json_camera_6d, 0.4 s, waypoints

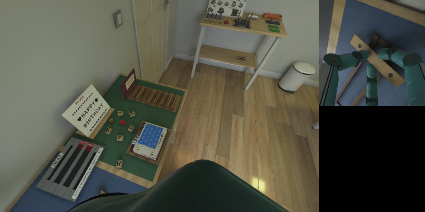R -634 640 395, -24 86 44, 44 -31 84, 21, tips 0 -16 151, 18 10 152, -17 10 152. Base. Head -52 52. Camera 737, 0 -62 -78
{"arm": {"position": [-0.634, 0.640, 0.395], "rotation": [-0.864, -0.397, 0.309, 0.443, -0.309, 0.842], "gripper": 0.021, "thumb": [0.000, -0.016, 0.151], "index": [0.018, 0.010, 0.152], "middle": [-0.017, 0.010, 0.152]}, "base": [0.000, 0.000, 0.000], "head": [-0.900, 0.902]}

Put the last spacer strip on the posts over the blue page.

{"arm": {"position": [-0.588, 0.579, 0.394], "rotation": [-0.823, -0.434, 0.365, 0.498, -0.245, 0.832], "gripper": 0.006, "thumb": [0.000, -0.016, 0.151], "index": [0.014, 0.008, 0.150], "middle": [-0.013, 0.007, 0.150]}, "base": [0.000, 0.000, 0.000], "head": [-0.899, 0.902]}
